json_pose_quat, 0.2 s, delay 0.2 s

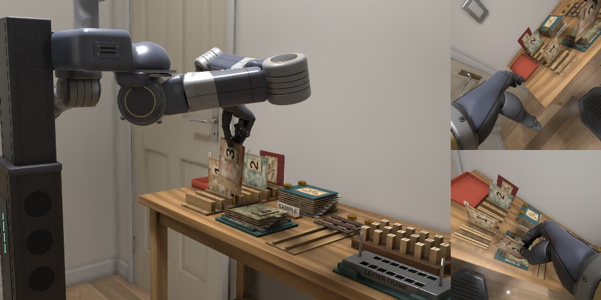R 407 -84 221, -9 9 -99, 100 -2 -9, 0, tips 16 42 123, 24 54 125, 9 54 125, -9 35 65, -21 39 52. L 307 276 259, -12 0 -99, -96 24 12, 96, tips 15 12 123, 21 -106 124, 4 -106 125, -13 -107 122, -28 -104 102. Base. Camera -396 -1170 443, 57 80 -18, 81 -58 2
{"right": {"position": [0.407, -0.084, 0.221], "rotation": [0.064, -0.713, -0.698, 0.002], "gripper": 0.000, "thumb": [0.016, 0.042, 0.123], "index": [0.024, 0.054, 0.125], "middle": [0.009, 0.054, 0.125], "ring": [-0.009, 0.035, 0.065], "little": [-0.021, 0.039, 0.052]}, "left": {"position": [0.307, 0.276, 0.259], "rotation": [0.049, 0.617, -0.785, -0.035], "gripper": 0.096, "thumb": [0.015, 0.012, 0.123], "index": [0.021, -0.106, 0.124], "middle": [0.004, -0.106, 0.125], "ring": [-0.013, -0.107, 0.122], "little": [-0.028, -0.104, 0.102]}, "base": [0.000, 0.000, 0.000]}

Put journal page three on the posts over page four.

{"right": {"position": [0.427, -0.180, 0.220], "rotation": [0.245, -0.787, -0.566, 0.007], "thumb": [0.018, 0.067, 0.110], "index": [0.020, 0.039, 0.118], "middle": [0.005, 0.039, 0.117]}, "left": {"rotation": [0.049, 0.617, -0.784, -0.036]}}
